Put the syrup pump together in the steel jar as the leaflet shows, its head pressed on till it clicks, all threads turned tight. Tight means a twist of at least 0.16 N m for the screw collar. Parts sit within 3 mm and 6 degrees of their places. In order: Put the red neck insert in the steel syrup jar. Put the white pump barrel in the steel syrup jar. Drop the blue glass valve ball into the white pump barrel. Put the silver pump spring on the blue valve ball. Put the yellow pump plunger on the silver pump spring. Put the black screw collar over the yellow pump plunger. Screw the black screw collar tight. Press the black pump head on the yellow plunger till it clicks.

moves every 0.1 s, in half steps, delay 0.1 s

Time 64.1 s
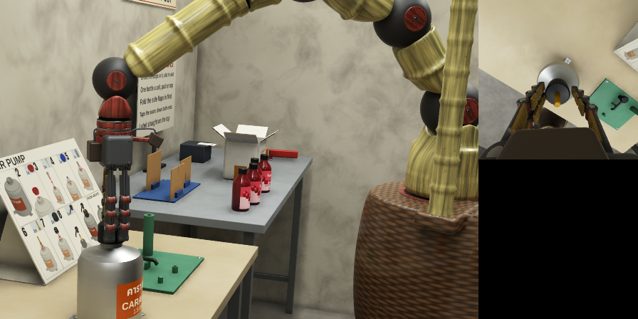C510 R443586547500600500441500581060e529463571

R502500500500390500500
R502500501500392500500
R504500501500392500500
R504500499498394500500
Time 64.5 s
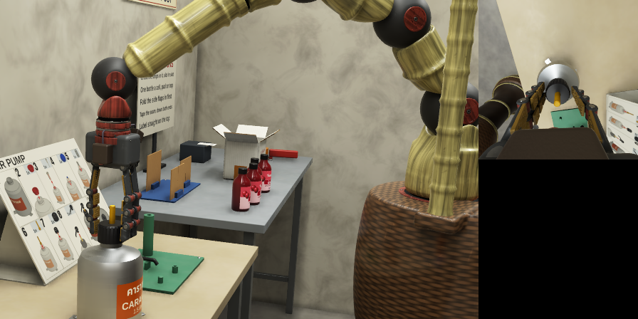C510 R443586547500600500403500524060e529463571

R502500500498410500500
R502498501500432502484
R502500501500458502500
R504500499500478500500
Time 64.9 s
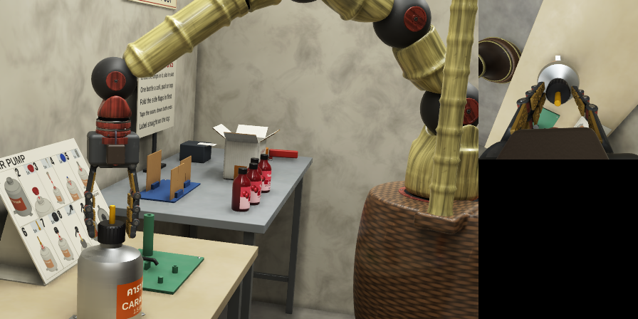C510 R443586547500600500406500465060e529463571

hold
R502500500500498500500
Re494494500
R502500501500504500500
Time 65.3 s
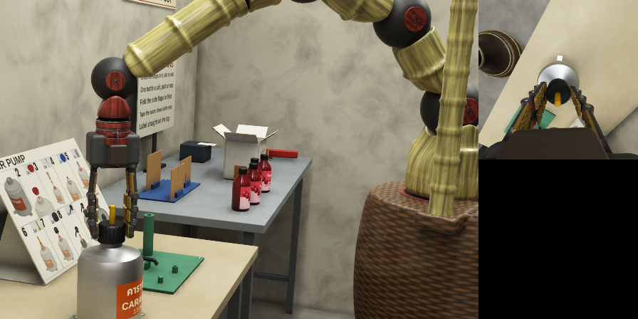C510 R443586547500600500409500459051e529463570

R502500501500524500500
R502500501500550500493
R502500501500580500500
R502500501500600500500
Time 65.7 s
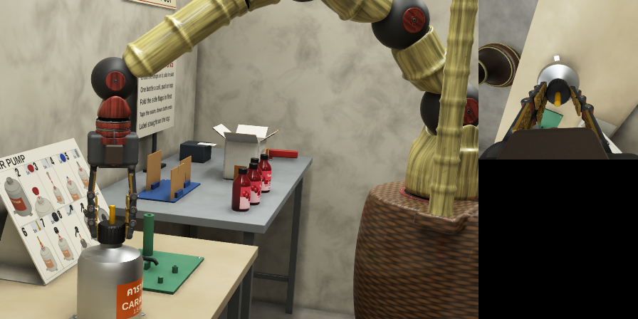C510 R443586547500600500400500493050e529463571

R502500501500610500504
R502500501500612500500
R502500501502610500500
R502500501502610500500
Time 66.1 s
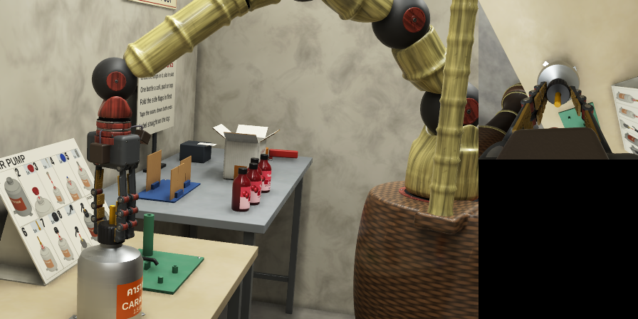C510 R443586547500600500426500567050e529463571

R502500501502610500500
R503500503500612500500
R503500503500612500500
R503500503502612500500
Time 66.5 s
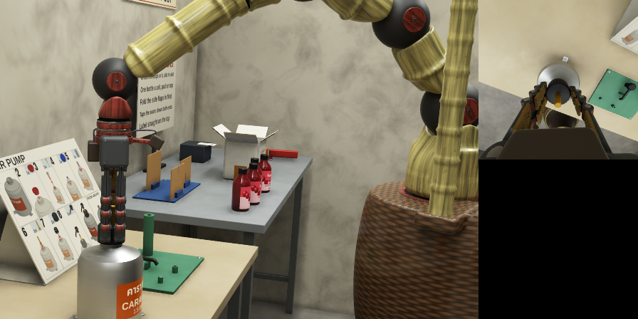C510 R443586547500600499487501599050e529463571

R503500503502610500500
R503500503502610500500
R503500503502612500500
R503500503502612500500
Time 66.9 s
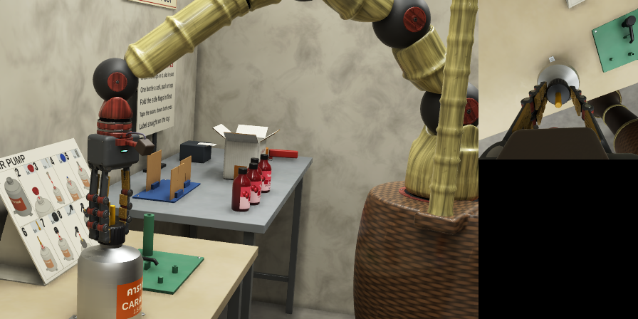C510 R443586547500600499563501577050e529463571

R505502503502610500500
R505502503501610498500
R505502503501612498500
R505502503501612498500
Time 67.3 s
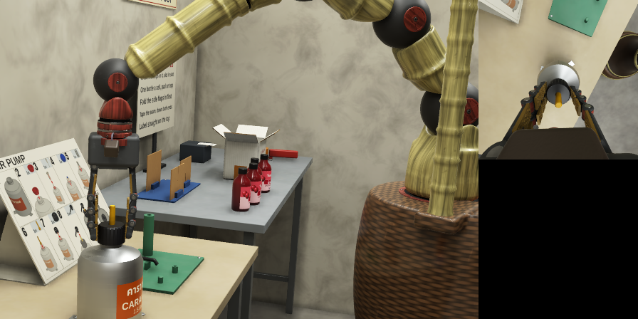C510 R443586547499600500600501497050e529463571

R505502503501610498500
R505502503501608498500
R505502503501592498500
R505500503501568498500
